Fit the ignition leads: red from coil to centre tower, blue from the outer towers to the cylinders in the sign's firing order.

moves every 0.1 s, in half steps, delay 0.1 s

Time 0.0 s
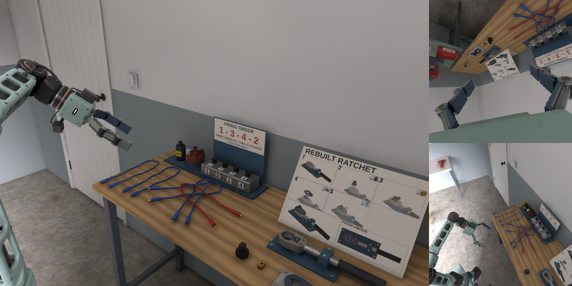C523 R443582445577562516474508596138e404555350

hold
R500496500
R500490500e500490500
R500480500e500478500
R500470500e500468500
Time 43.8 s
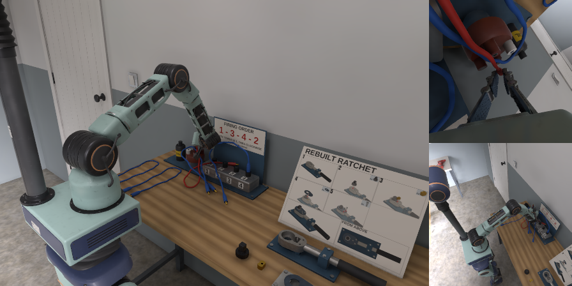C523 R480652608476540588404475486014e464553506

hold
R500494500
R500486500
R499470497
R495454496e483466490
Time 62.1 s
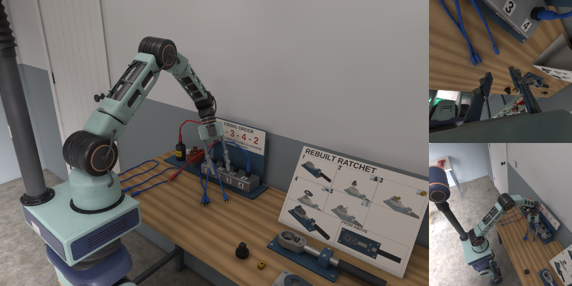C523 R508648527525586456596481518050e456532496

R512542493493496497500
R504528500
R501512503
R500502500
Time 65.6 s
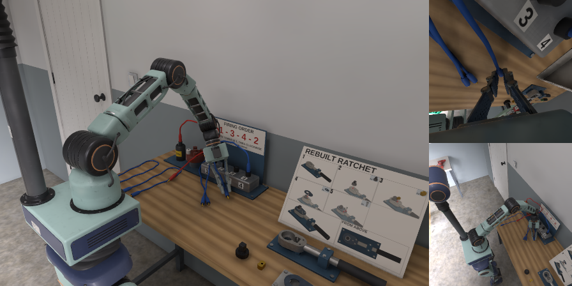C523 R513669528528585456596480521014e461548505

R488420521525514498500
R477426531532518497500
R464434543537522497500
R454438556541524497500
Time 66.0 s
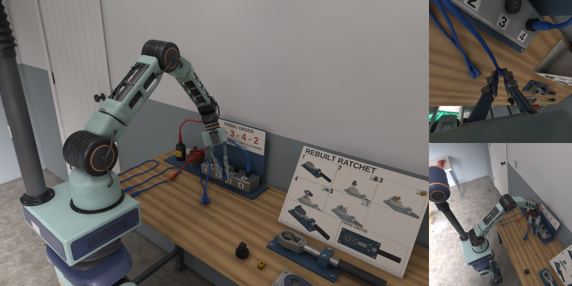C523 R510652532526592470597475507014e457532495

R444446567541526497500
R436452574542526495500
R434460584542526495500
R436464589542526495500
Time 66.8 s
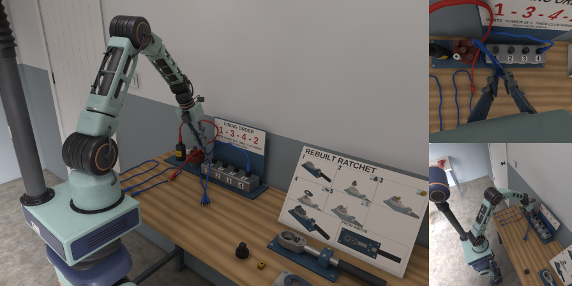C523 R485633567531593520587480455014e437516487

R484502601541524493500
R497510596539524492500
R507522579532518493500
R513532561526512497500
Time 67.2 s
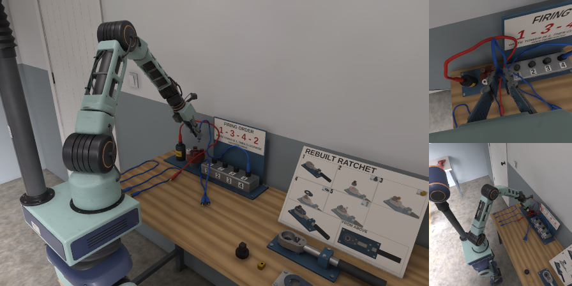C523 R481633589541582540576493435014e425522497

R513538537517508497500
R511540519
R507530508
R505522503500500500500
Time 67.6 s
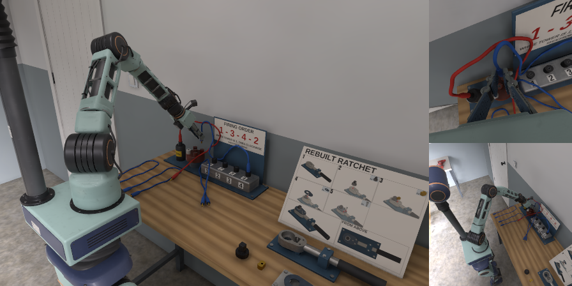C523 R483640598546575547571500430014e416532508

hold
R500504500
hold
hold
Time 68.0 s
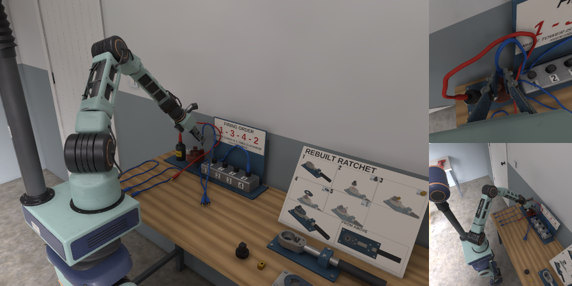C523 R483643599546575547571500430014e415534509

R501506498
R501510498
R501516498501500498500
R498518499
R498518499
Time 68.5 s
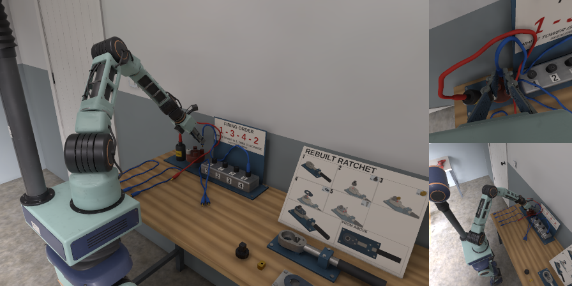C523 R483645598546575548571500430014e414535511

R500516500
R502514501
R500514500
R500516500
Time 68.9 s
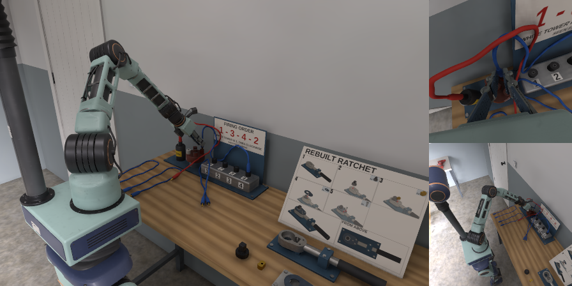C523 R483648598547574548571500430014e412538512

R500520500
hold
hold
R502512501
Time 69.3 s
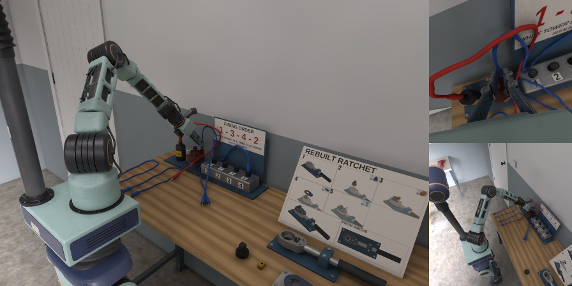C523 R483648598547573549571500430014e411539513

R503508504
R500506504
R498506504
R496506503
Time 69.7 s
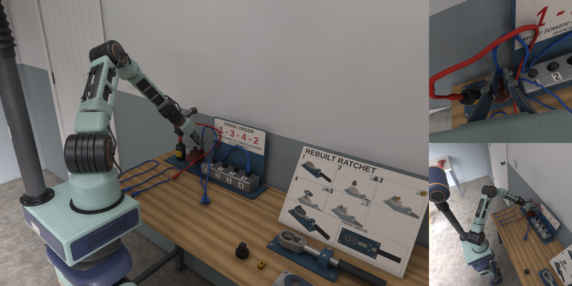C523 R483648598547574547571500430014e412538512

R496506498
R499506497
R502504496
R504502495
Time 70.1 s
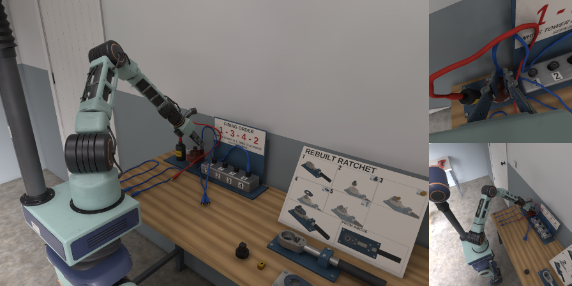C523 R483649598547574548571500430014e411538512

R506502496
R506502501
R507502503498500499500
R506502505
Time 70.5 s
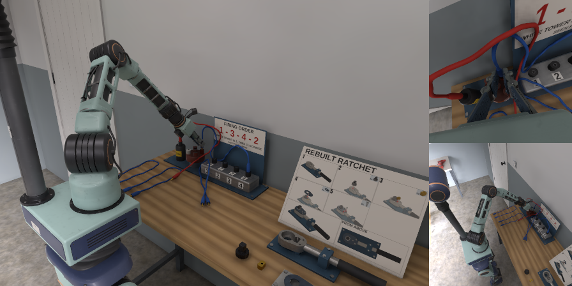C523 R483649598546574548572501430014e412538512

R504502506
R500502504
R498502504
R499506502
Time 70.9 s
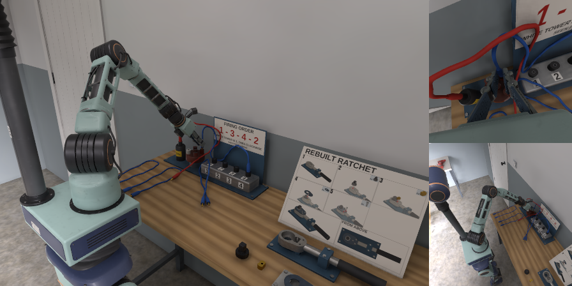C523 R483649598547575547571500430014e413538512

R502508501
R502510501
R502512501
R502512501
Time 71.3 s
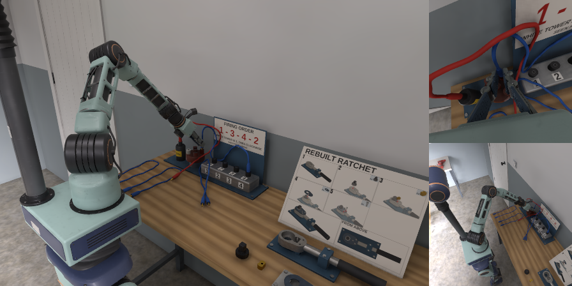C523 R483649598547574548572500430014e412539513

R502512501497500501500
hold
hold
hold
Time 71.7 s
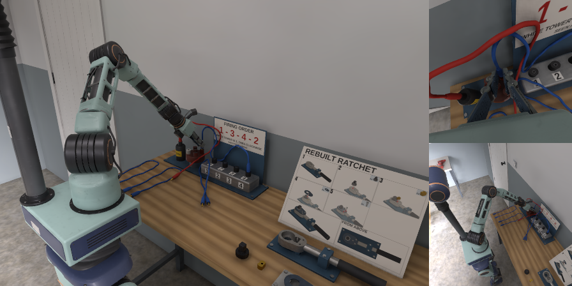C523 R483650598547574548572500430014e412539513

R502510501
R500516500
R500524500
R500530500
R498538499
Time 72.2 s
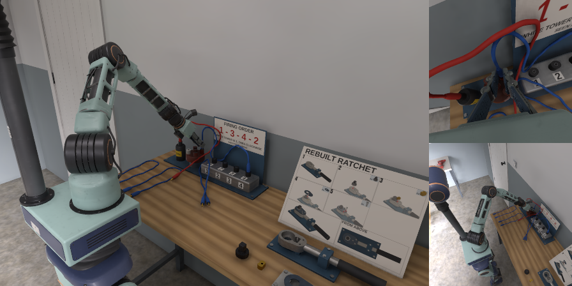C523 R483650598547574548572500430014e411540514

R498542499
R498544499
hold
hold
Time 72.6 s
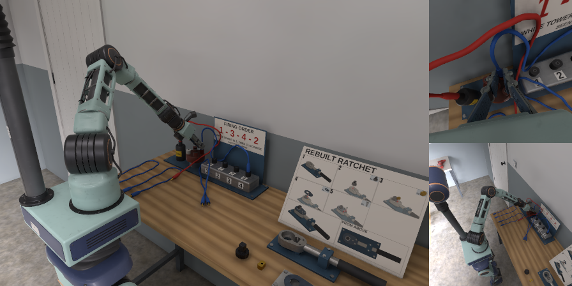C523 R483652598548573549571500430014e408542515

R500530500
R500522500
R500514500
R502504501
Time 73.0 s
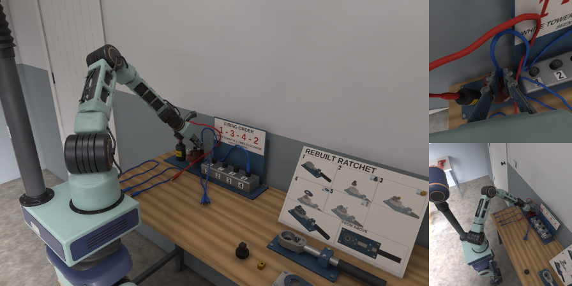C523 R483652598547573549572500430014e409542515

R502498501
R501492503
hold
hold
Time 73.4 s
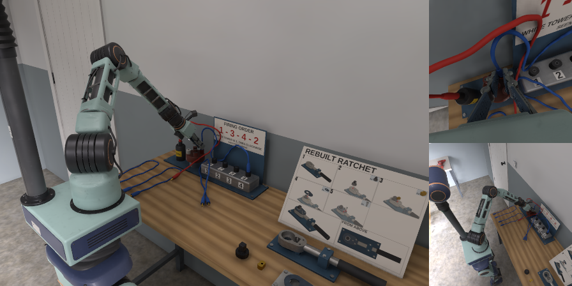C523 R483652598546575547572499430014e412540514

R500496500503500499510
R500498500
R500500500
hold
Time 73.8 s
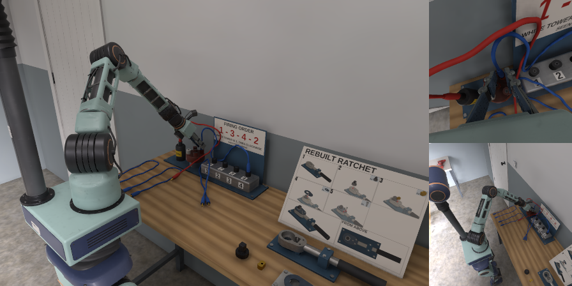C523 R483651598547574548572500430024e412540513

hold
hold
R497496496
R494488495
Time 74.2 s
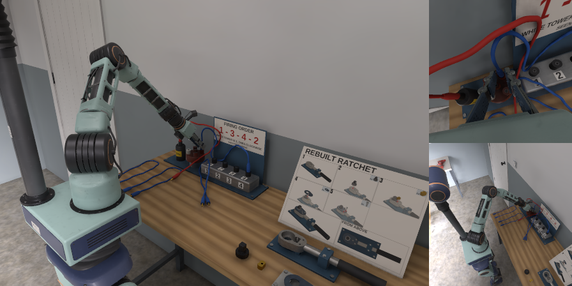C523 R483651598547574548572500430024e411540514

R489476490
R485470484
R482462483
R482456483498500499503
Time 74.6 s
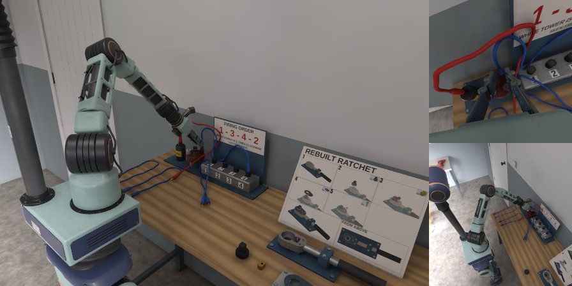C523 R480646595547574548572500430024e409536511

R484444486
R487432485500500500505e513448453
R488426488
R492426489
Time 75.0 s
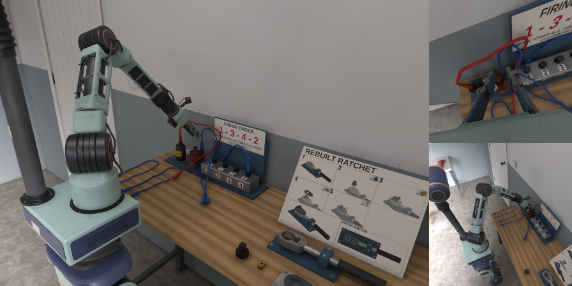C523 R477632592547574548572500430029e409526502

R492446494
R495466497
R498484499
hold
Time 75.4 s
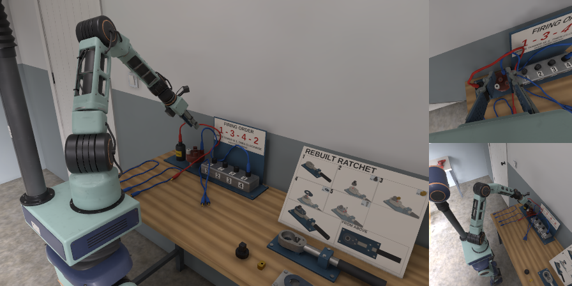C523 R475622591547575548572500430029e412518494

hold
hold
R502506490496498503500
R505514476491494505500
R510522456486488507500
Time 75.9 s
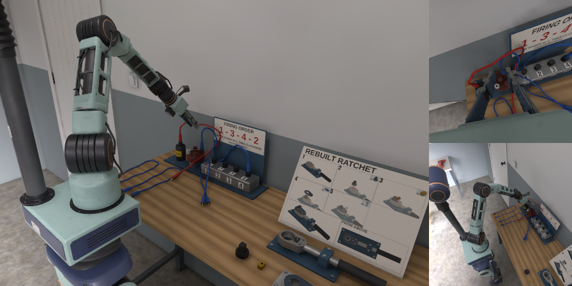C523 R475622590546575547572499431029e414518493

R514530438480484510500
R517532422476478513500
R520534410475474515503
R523530405475474515500
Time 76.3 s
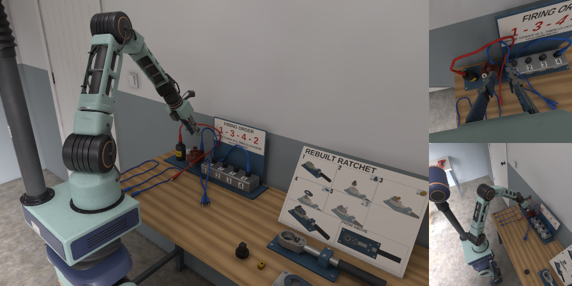C523 R478628577535584540580495440029e428514486

R524528401475474515506
R525526404477474516500
R525528404477474516500
R526534408478472514503
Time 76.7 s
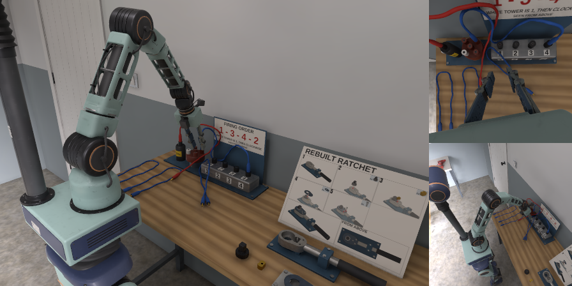C523 R484635555519594530591495458036e445512474

R527542415481472513504
R523552433484476510500
R517560455486480507500
R511562476489486504500
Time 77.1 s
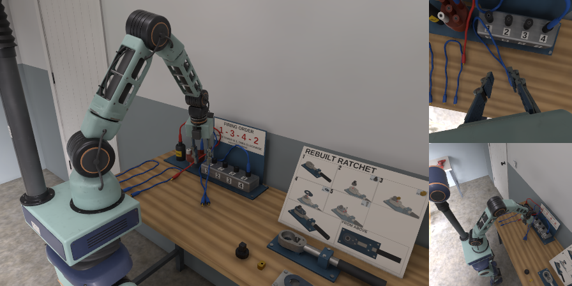C523 R489644537505598519597499477040e457515468

R506554492495492502500
R503538499
R501522503
R499510502
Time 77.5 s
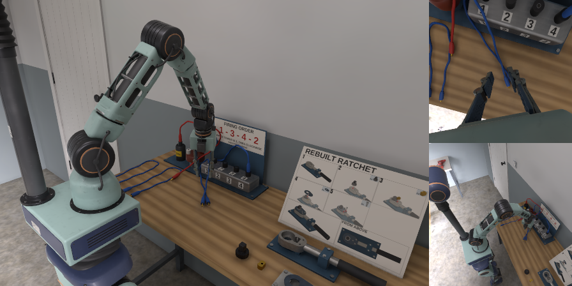C523 R491655534502599514599500485040e464521472

hold
R500500500
hold
R500502500500500500497
R501510503500500500497
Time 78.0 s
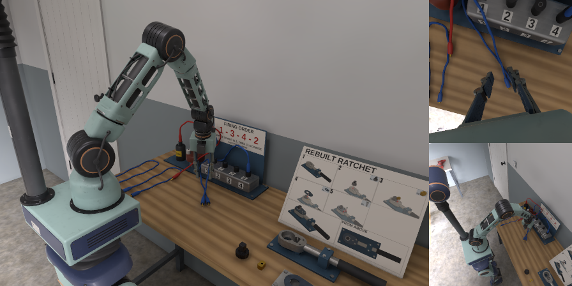C523 R491657534502599514599500485040e465521473

R501524503500500500495
R502542505
R501554507
R500552509
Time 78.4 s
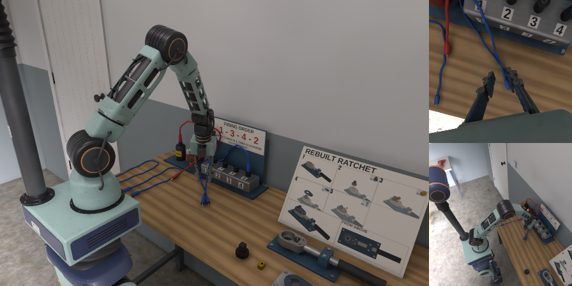C523 R491662535502599514599500485032e467524476

R501546507
R500534504
R501524503500502500497
R501512503
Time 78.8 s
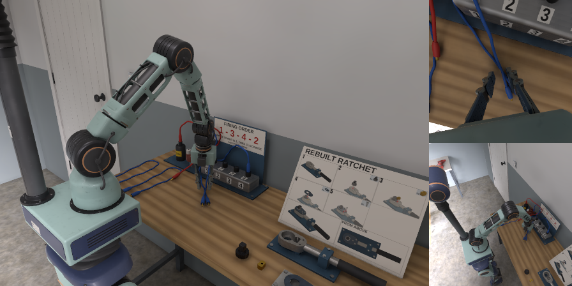C523 R491672536502599513599500485032e470531482

R499506502
hold
hold
R501500498500498500470
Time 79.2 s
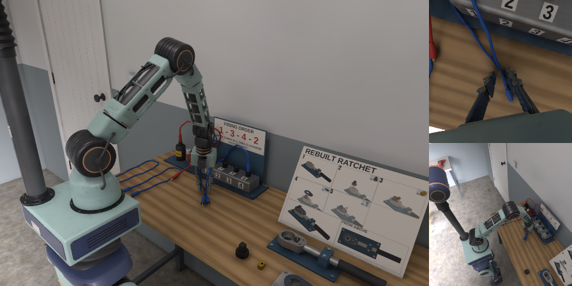C523 R491674537502599513599500484029e470532483

hold
R500500500
hold
hold
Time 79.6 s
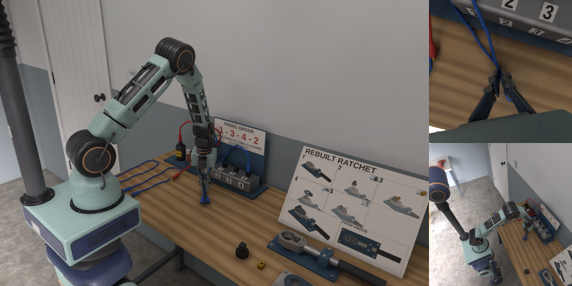C523 R491674537502599513599500485006e471532483

hold
hold
hold
R500492500500502500500
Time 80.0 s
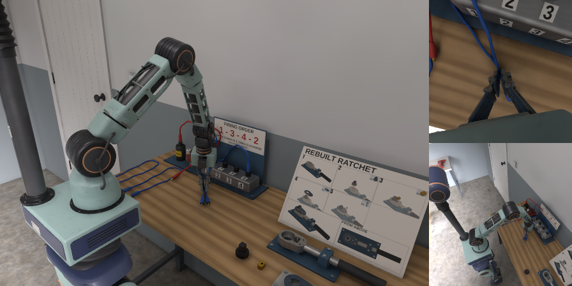C523 R491674537502599513599500485006e471532483

R496486500500504500500
R486484502500510500500
R474484503500518500500
R465490504498528499500
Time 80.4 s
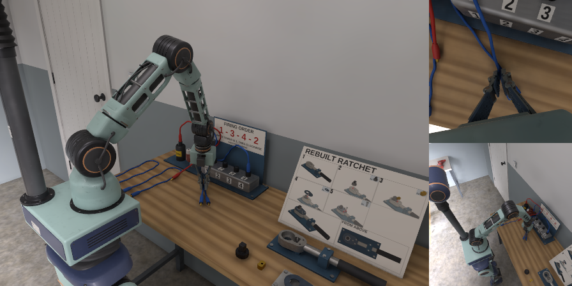C523 R490672537502599514598500481006e469530483

R459500503497534501500
R467508504500528500500
R478514501500518500500
R489516499
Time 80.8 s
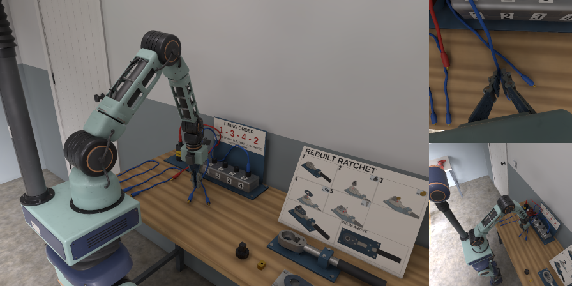C523 R482671538505599513592500460006e460527488

R496514498500502500510
R500508500500500500509
hold
hold
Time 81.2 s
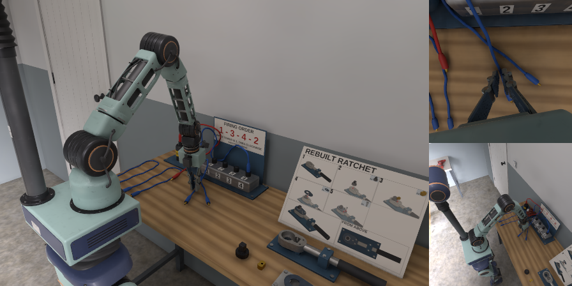C523 R481674538506599512590500457015e459529490

R500498500500500500507
R500490500
R500480500500500500510
R502462501
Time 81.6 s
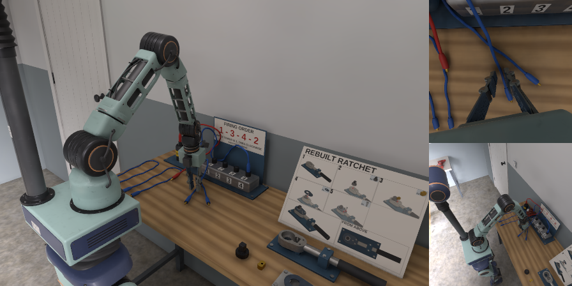C523 R481673538506599512590500457022e458528490

R500450500500500500505
R500442500
R500444500
R502460501
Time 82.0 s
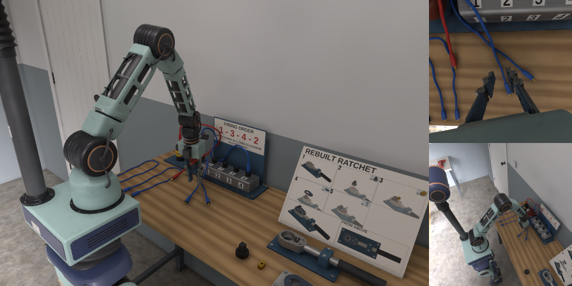C523 R481663538506599513590500457032e455522484

R502474501
R500488500
hold
hold
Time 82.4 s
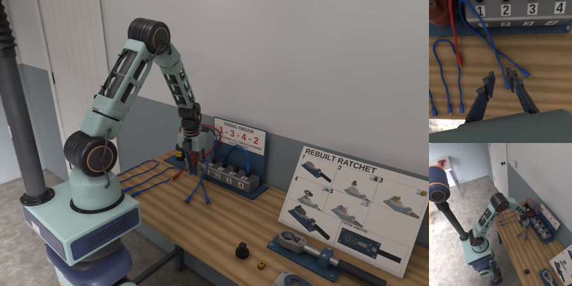C523 R481656538506599512590500457032e453518480

hold
R501500498495500502500
R500498496488500503500
R497496492480498506500
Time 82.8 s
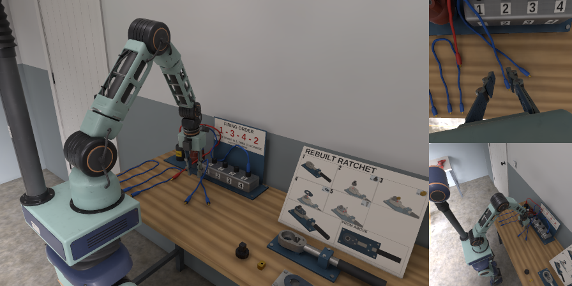C523 R481656537505599510590500457032e454519481

R494494489472498509503
R493492486462498511500
R491488482456500513506
R487482481455500512500
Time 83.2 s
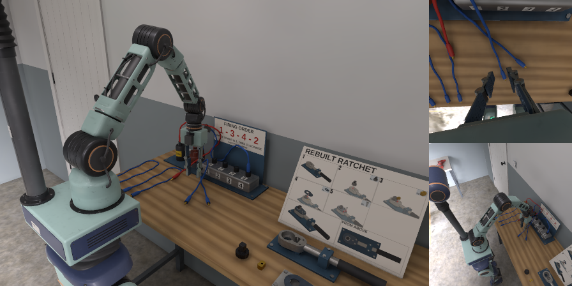C523 R479654535498599486591496459037e455523487

R486478478455498512505
R484478477456498514500
R484482477456498514504
R488494479459498512500
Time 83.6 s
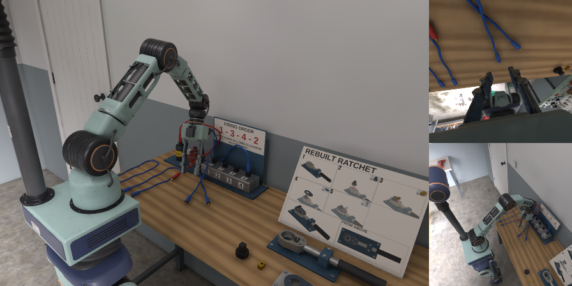C523 R476650530488588454592492461046e456534497

R489510481464498510500
R492526483475500506500
R496536489485500504500
R499530493
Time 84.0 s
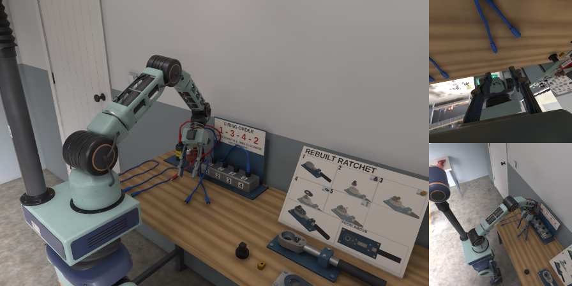C523 R474653527483574435593490464049e458547507

R500522496
R501512498
hold
hold
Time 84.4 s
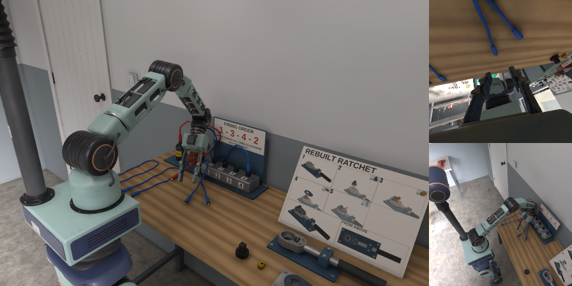C523 R474657526483573434593490464049e459552509

hold
R500510500501500503500
R501522498500500504491
R504536497500500509500
R505550498501502512486
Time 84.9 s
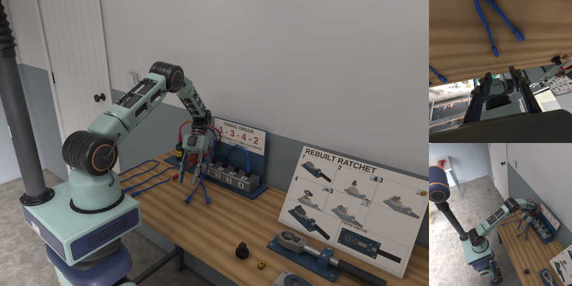C523 R474659526482573434593491465049e460553509

R504554497501502512500
R504552497502500510500
R501542498
R501532498
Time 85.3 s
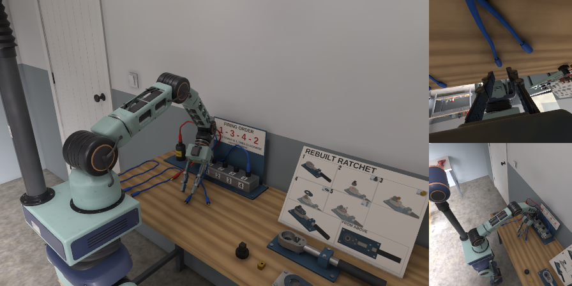C523 R475670525475571434593499464035e465563511

R500524500
R500520500
hold
R500504500
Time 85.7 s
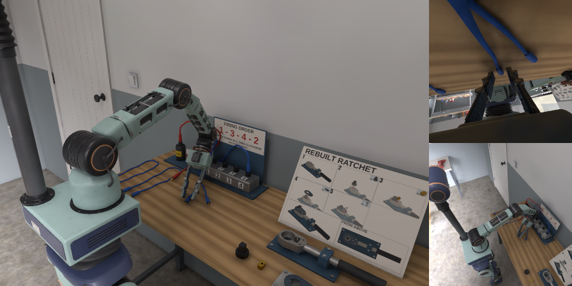C523 R475676525475571435593500464035e465568512

R500502500500500500465
R500500500
hold
hold
